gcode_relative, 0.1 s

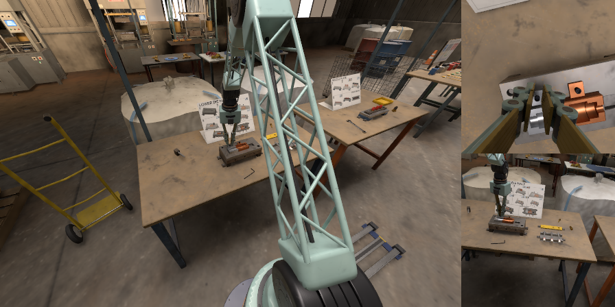R 828 -185 115, 0 1 -100, -34 -94 -1, 15. Base. Camera 56 174 775, 67 -32 -67, -43 -90 0

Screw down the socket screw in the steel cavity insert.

G91 G1 X0.0 Y2.0 Z0.0 A-0.1 B-0.2 C8.9 S23.3
